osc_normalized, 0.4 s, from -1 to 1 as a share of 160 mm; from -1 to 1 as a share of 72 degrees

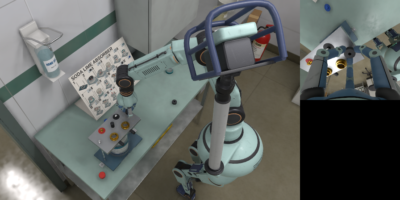R 356 274 233, 0 0 -100, -91 -42 -1, 23, tips 0 -20 146, 16 9 146, -18 10 146. Base. Camera -167 767 1283, 37 -47 -80, -78 -62 0

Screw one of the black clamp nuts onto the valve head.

[0.002, -0.002, -0.033, 0.000, 0.000, 0.000, 0.88, 0.000, 0.000, 0.000, 0.006, 0.000, 0.008, 0.000, 0.000, 0.000, 0.000, 0.000, 0.000]
